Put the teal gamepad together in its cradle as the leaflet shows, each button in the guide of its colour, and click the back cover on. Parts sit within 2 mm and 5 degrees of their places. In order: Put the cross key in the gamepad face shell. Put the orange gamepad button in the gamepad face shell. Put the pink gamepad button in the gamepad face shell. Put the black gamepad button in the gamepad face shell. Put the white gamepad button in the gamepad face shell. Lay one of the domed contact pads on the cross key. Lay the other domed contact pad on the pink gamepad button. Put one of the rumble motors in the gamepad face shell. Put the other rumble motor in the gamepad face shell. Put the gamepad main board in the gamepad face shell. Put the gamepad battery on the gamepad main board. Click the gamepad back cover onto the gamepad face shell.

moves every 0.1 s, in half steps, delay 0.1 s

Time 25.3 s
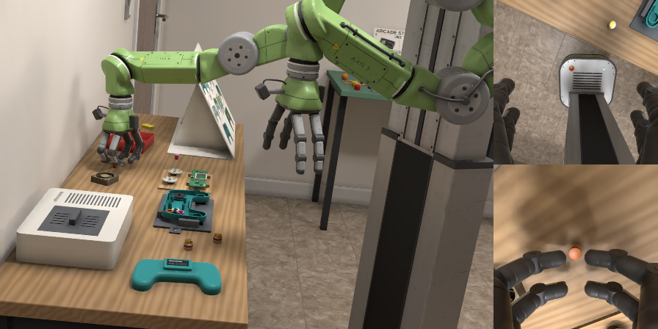C517 R431644672506600496551500586017t518484631i518516631m482517630r482484630e500562662 L529593563500600500461500592126t518574647i518426647m482426647r482574647e602556562

R503500499
hold
hold
Rt500503500i500497500m500497500r500503500
Rt500505500i500495500m500495500r500505500
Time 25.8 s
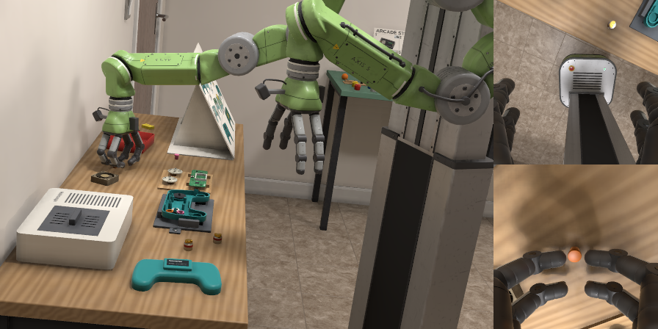C517 R430645672506600496551500586016t518484631i518516631m482516630r482484630e500563662 L529593563500600500461500592126t518574647i518426647m482426647r482574647e602556562

Rt500505500i500495500
Rt500504500i500495500m500495500r500505500
Rt500498500i500500499m500495500r500505500
R503498499i500500499m500495500r500505500
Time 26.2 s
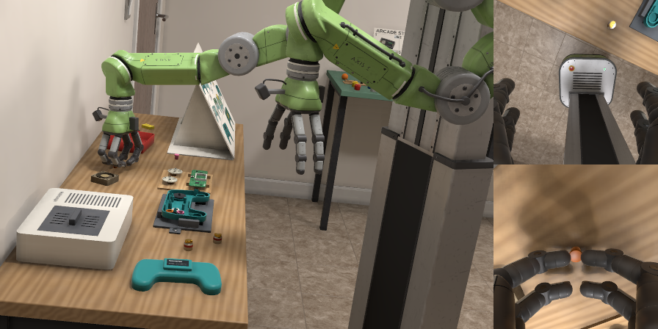C517 R430645672506600496550500586009t518488631i518513632m482510631r482490631e500563662 L529593563500600500461500592126t518574647i518426647m482426647r482574647e602556562

Rm500495500r500505500
Rt500501499i500499499m500499499r500501499
Rt500504498i500496498m500498498r500502498
Rt500503500i500498500m500497500r500503500
